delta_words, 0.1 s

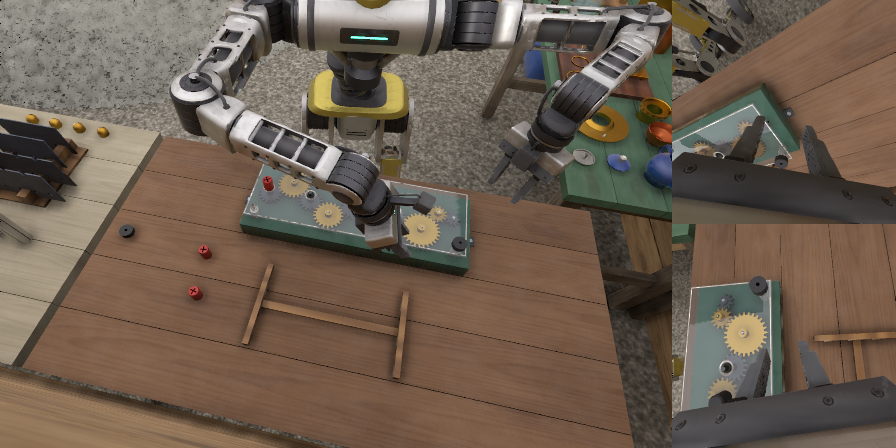R 141 593 318, 51 86 -3, -4 -1 -100, 37. L 359 579 437, -16 98 -11, 61 1 -79, 48. Base. Camera 1559, 2 86 51, 100 -2 0

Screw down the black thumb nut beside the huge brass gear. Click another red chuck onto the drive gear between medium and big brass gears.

R left 61 down 1 near 10 tipleft 1 L left 40 down 2 near 44 tipaway 3 ccw 22 tipright 3 B500500500
